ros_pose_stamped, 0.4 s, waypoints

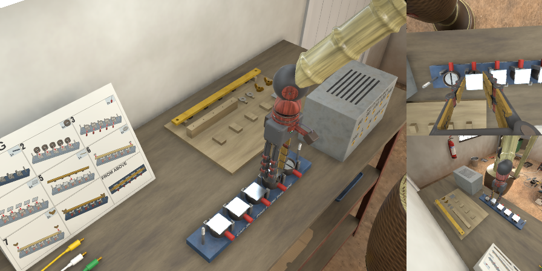R 395 310 936, 1 0 -100, -16 99 0, 45. Base. Camera -99 910 1740, 60 -44 -67, -59 -81 0
pose: {position: {x: 0.3946, y: 0.3100, z: 0.9359}, orientation: {x: -0.083, y: 0.997, z: 0.002, w: 0.003}}
gripper: {position: 0.0446}
base: {forward: 0.0000, left: 0.0000, turn_left: 0.000}

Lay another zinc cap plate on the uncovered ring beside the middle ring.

pose: {position: {x: 0.3938, y: 0.3113, z: 0.9195}, orientation: {x: -0.087, y: 0.996, z: 0.003, w: -0.001}}
gripper: {position: 0.0352}
base: {forward: 0.0000, left: 0.0001, turn_left: 0.000}
